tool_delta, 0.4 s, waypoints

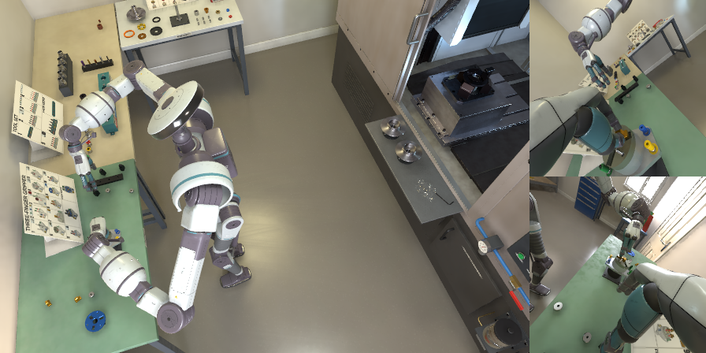R -947 1612 1040, 0 100 0, 20 0 -98, 106, tips 21 -7 154, 29 117 157, 6 122 155. L -843 1654 755, -23 96 16, 37 23 -90, 0, tips 21 -46 153, 24 -71 155, 9 -56 79. Base. Camera 1805, -4 84 53, 100 5 0

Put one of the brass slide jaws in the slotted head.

R500500500500500500501t500500500i500505498m500500500 L501498504483499502500t501490497i502510497m500501501 B500500500
